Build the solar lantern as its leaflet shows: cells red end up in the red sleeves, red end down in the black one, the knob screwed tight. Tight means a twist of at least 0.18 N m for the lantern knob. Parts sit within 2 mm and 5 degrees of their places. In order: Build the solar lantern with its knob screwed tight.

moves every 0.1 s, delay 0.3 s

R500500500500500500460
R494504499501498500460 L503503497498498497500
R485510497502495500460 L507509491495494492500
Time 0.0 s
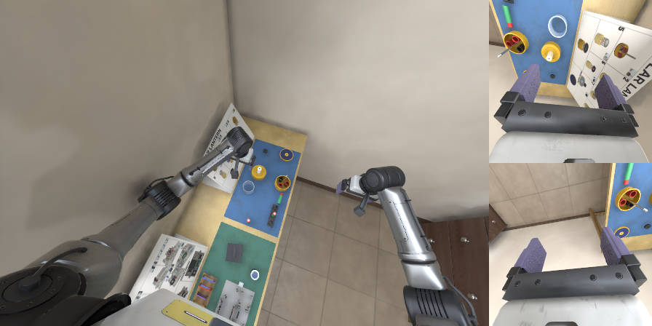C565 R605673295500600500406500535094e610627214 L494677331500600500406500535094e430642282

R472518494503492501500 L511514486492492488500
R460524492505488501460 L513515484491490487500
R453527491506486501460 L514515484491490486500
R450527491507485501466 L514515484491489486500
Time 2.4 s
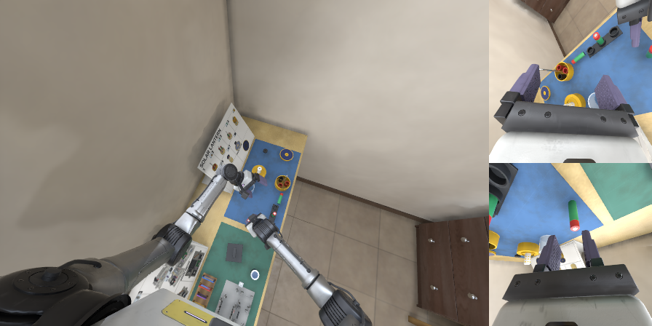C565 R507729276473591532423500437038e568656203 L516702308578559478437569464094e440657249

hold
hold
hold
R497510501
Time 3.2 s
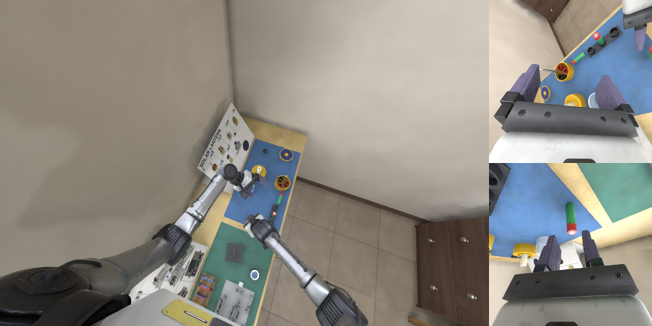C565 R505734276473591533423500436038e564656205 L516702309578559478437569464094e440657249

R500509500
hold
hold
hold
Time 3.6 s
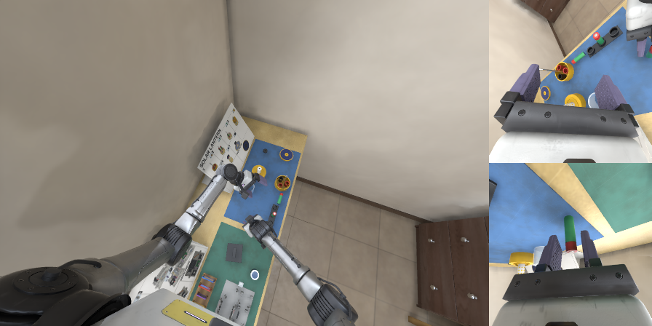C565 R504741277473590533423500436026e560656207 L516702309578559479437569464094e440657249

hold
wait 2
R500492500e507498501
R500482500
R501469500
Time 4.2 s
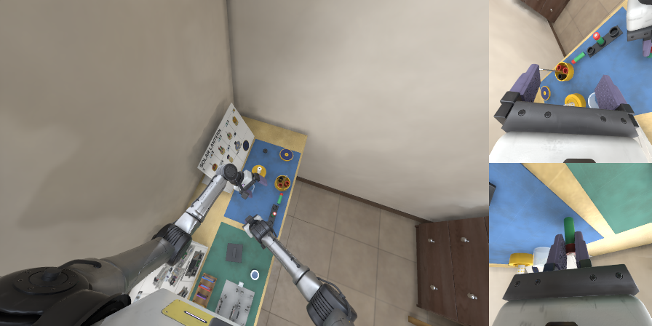C565 R505741276473591533423500436017e560657207 L516702308578559478437569464094e440657249

R500460500
R500455500
R500456501
R500464501
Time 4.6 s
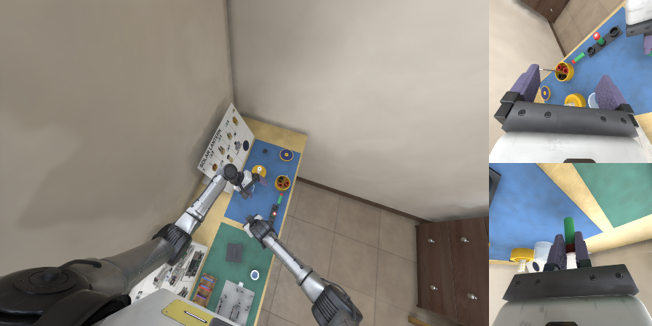C565 R506734276473591533423500437017e568657204 L517704308578559478437569465094e441659249

R500475500
R500488500
R500496500
hold
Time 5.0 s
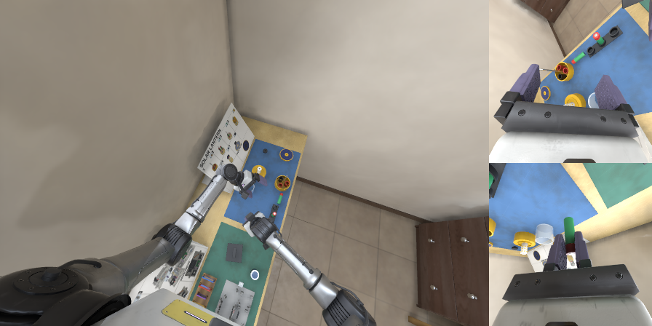C565 R506718276473591533423500437017e572656203 L517704308578559478437569465094e441659250

hold
hold
B504500500
B512500500
B522500500
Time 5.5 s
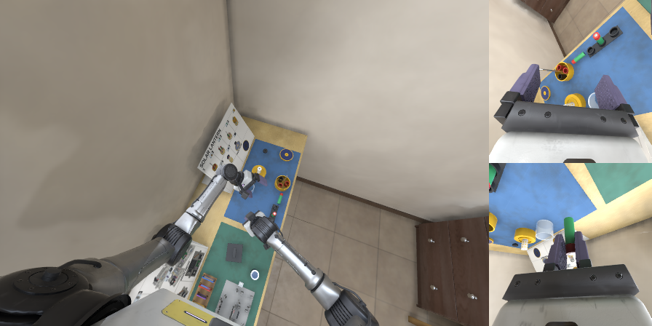C565 R506715276473591533423500437017e573656203 L517704308578559478437569465094e441659250

B532500500
B540500500
B548500500
B554500500
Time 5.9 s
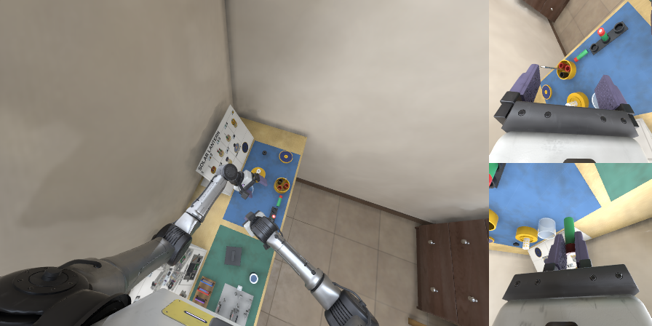C565 R509714282473591533422500437017e575655208 L520702314577559478437569465094e444658256

B560500500
B565500500
B569500500
B571500500
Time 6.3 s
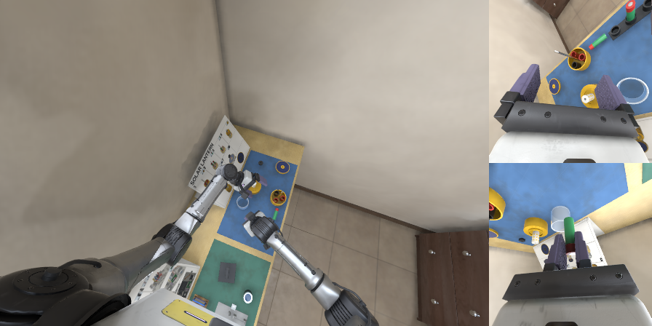C565 R507713283473591533422500437017e572653206 L518701315577559478437569465094e441656254

B573500500
B573500500
B572500500
B570500500
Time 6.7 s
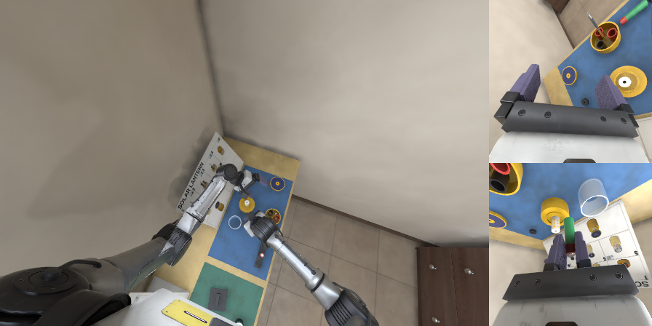C565 R507714285474591533422500438017e573655210 L519703317577559477437569466094e442658259

B567500500
B563500500
B557500500
B551500500
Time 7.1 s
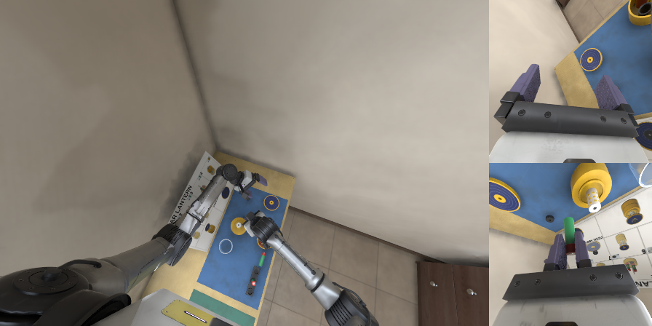C566 R509715279473591533423500436017e575656202 L520704311578559478437569464094e443659248

B543500500
B535500500
B526500500
B518500500
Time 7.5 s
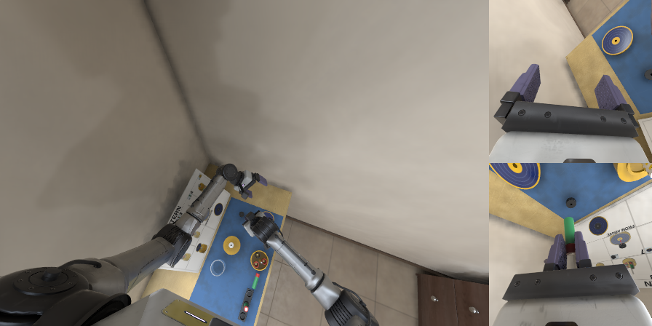C565 R507715281473591533422500437017e574655207 L519703313577559478437569465094e442659255

hold
hold
hold
hold
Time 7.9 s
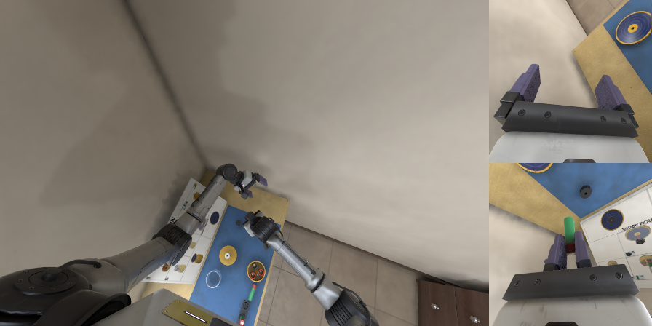C565 R505712278473591533423500437017e572652203 L517700310577559478437569465094e440655250

hold
hold
hold
R505496491500499500500
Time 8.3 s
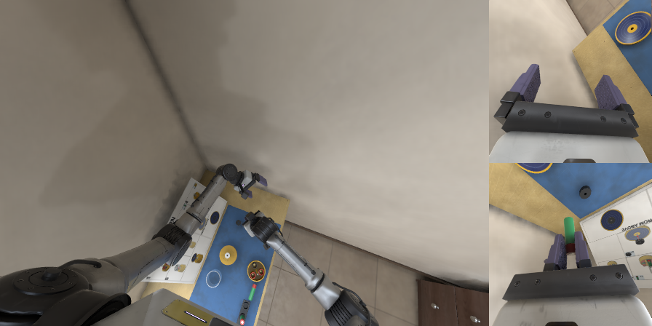C565 R505712277473591533423500437017e572652204 L516700309577559478437569465094e440655251

R510493481500498500500
R518492467500497500500
R523493458500496500500
R526495452500496500500
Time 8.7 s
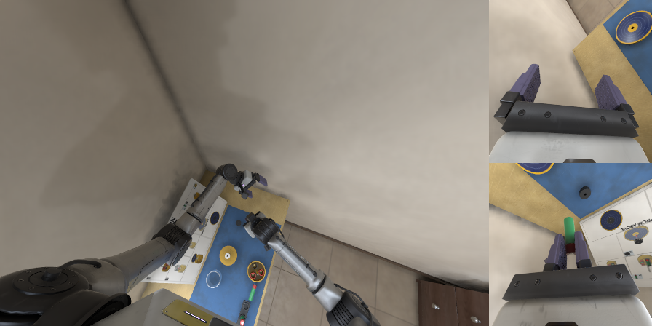C565 R506711275473591533423500436017e573652203 L516700309577559478437569465094e440655251

R525497451500496500500
R523500450500495500500
R521503450500495500500
R519506449500496500500
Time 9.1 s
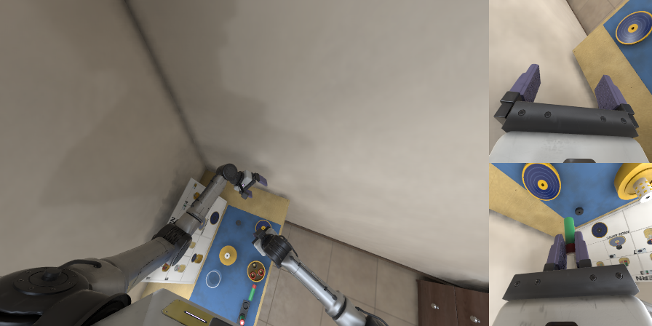C565 R517708255471590531427500432017e588647186 L516700309577559478437569465094e440655251

R515511449500496501500
R507518451500495501500
R499525455500495500500
R489529466499496500500
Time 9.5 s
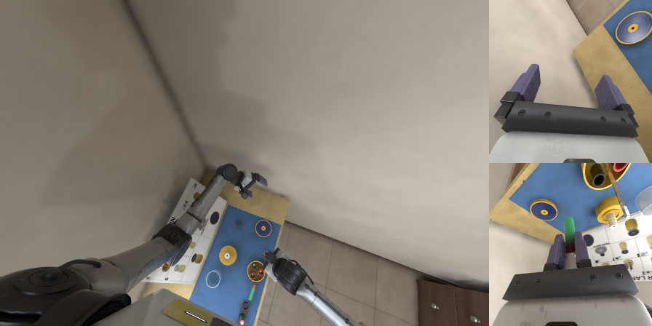C565 R524709237469590530431500428017e596642174 L516700309577559478437569465094e440655251

R483529478499497500500
R487524491
R495518497
R501511500
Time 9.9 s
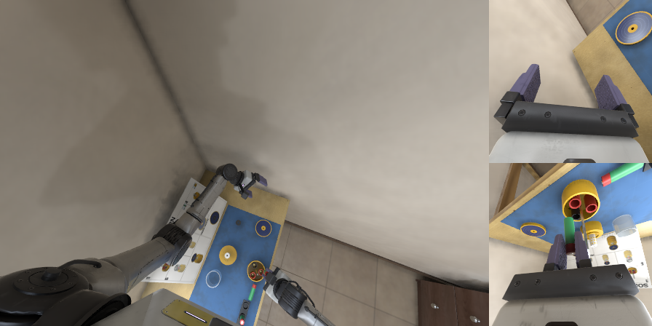C565 R522721219467590527436499423017e594640163 L516700309577559478437569465094e440655251

hold
hold
R500500500
hold
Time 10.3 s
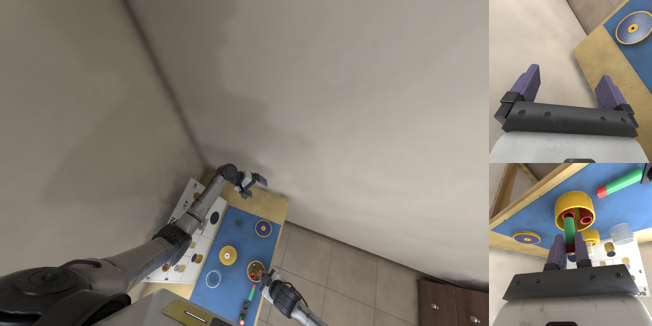C565 R520727219467590527436499423017e591642164 L516700309577559478437569465094e440655251

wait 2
R500504501501499500500
R499509502501498500500
R499513502
R499514501
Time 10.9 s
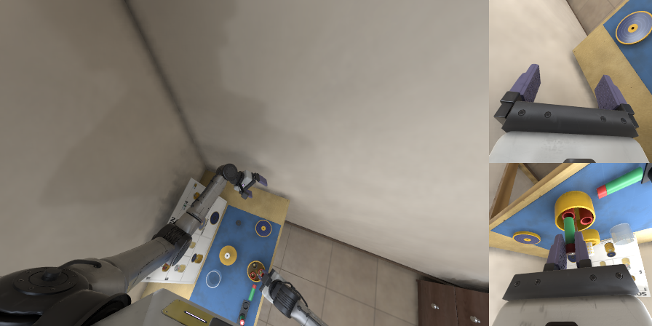C565 R520727219467590527436499423017e591642164 L516700309577559478437569465094e440655251

R501517499500500499500
R501518499
R501516500
R501511500
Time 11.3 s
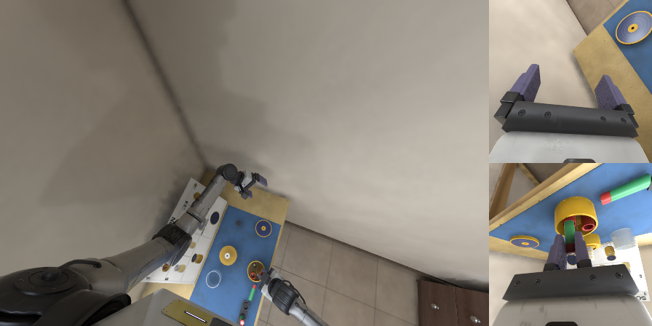C565 R520733219466590527438500422017e588644166 L516700309577559478437569465094e440655251

R501506500
hold
hold
R501500500500500500515
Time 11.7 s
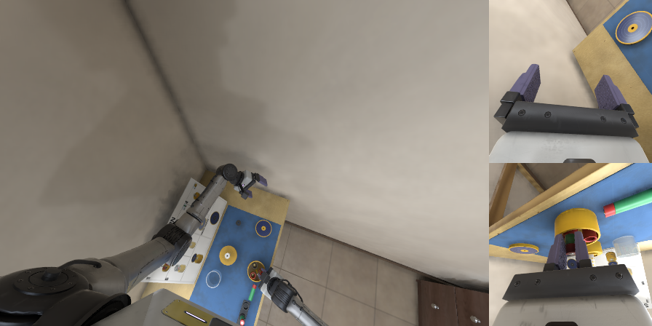C565 R520738219466590527438500422017e586646167 L516700309577559478437569465094e440655251

R501500500500500500511
hold
hold
hold
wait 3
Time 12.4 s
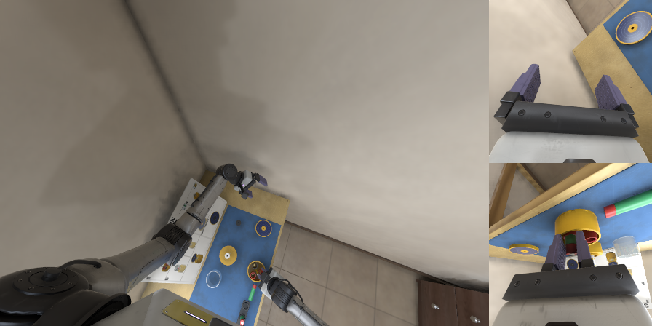C565 R520738219466590527438500422028e586646167 L517700309577559478437569465094e440655251

R502491498
R505482494500499499510e514491496
R507474489498497496500e518488494
R505471485497495493500
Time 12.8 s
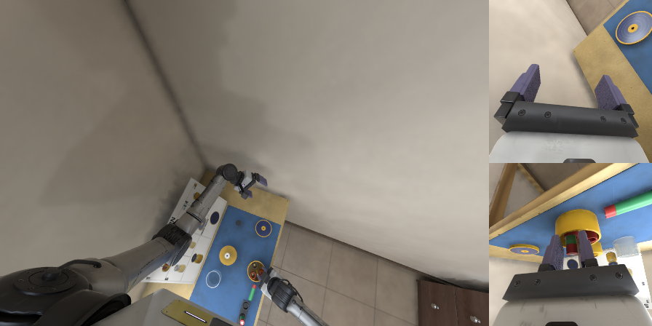C565 R520738219467590527438500422028e586646167 L516700309577559478437569465094e440655251

R495474477495493490500
R485481469494490488500
R476488465494489487500
R472494465494489486500
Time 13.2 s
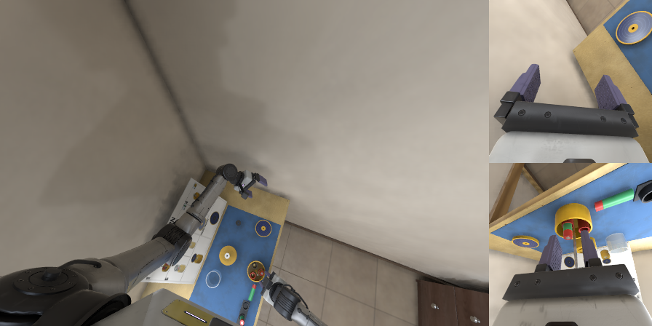C565 R522727214472593523442502419038e592642164 L516700309577559478437569465094e440655251

R471499465494489486500
R471502466494489486500
R472504466493489486500
R472505466493490486500e462514499
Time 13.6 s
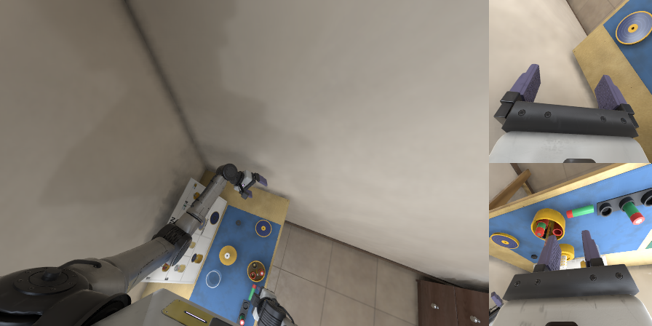C565 R513723200488599511456504410038e586644160 L516700309577559478437569465094e440655251

R472507467494490486500
R474507469494490487500
R480506475495492490500
R487504483496494493500
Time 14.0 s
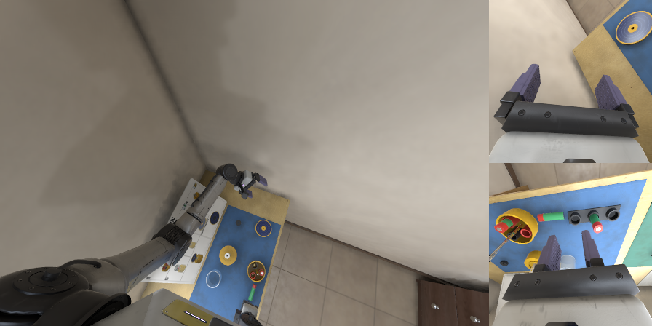C565 R501725186507600501471503404038e572649158 L516700309577559478437569465094e440655251

R494503491498497496500
hold
hold
hold
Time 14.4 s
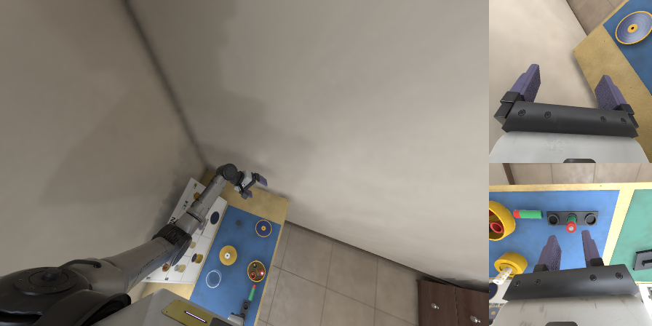C565 R494727177520598496481500402038e559653158 L516700309577559478437569465094e440655251

hold
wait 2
R503510500
R506520500
R506524500
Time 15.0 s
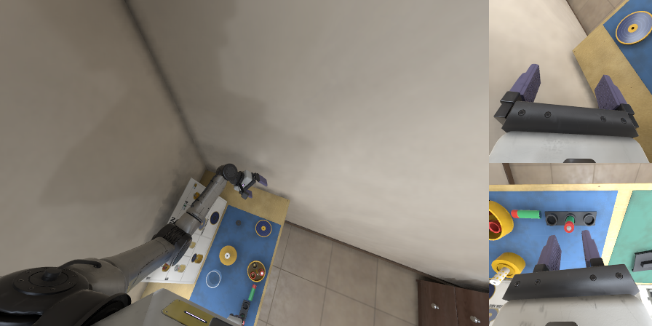C565 R493727176520598496481500402038e558653158 L516700309577559478437569465094e440655251

R502522500500500500462
R500516500
R499509501
hold
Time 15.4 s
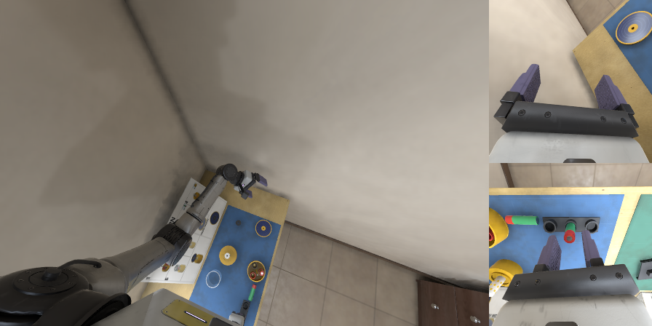C565 R495736176521598496481500402038e556653159 L516700309577559478437569465094e440655251

hold
hold
hold
hold
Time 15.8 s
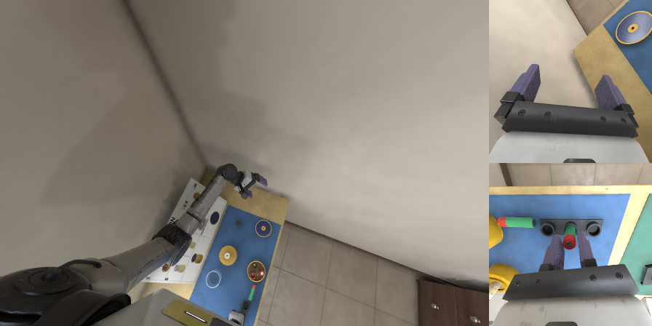C565 R495738176520598496481500402021e555654160 L516700309577559478437569465094e440655251

hold
R500491500
R500481500
R500473502500497500500
R498470507500494500500e510499503
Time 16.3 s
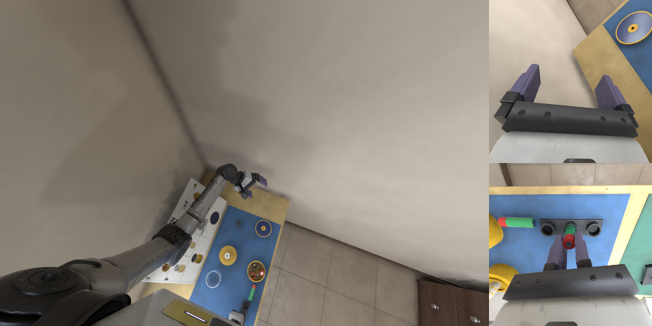C565 R495738176520598496481500402017e555654160 L516700309577559478437569465094e440655251

R497470520500489500500
R496472533500485500500
R499477542500482500500
R503483545500481500500
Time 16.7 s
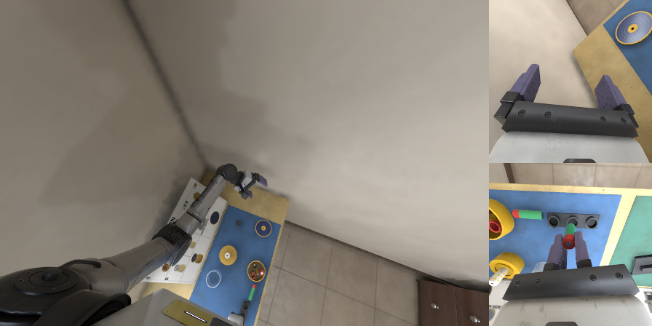C565 R494725180520598498490500401017e560653161 L516700309577559478437569465094e440655251

R510488546500481499500
R516492545500482499500
R522499543500482500500
R526505538501482500500
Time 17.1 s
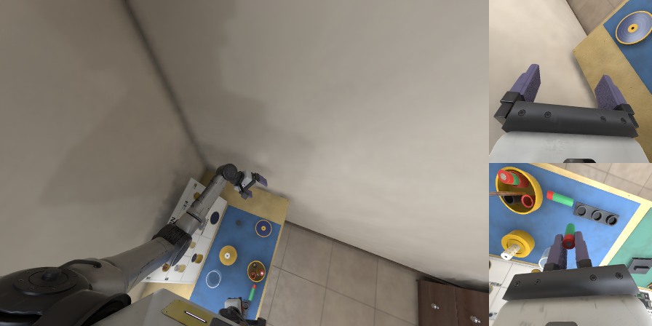C565 R496717198520598503516500401017e563655173 L516700309577559478437569465094e440655251

R524514529501484500500
R518520519500487500500
R509521509500492500500
R503517503
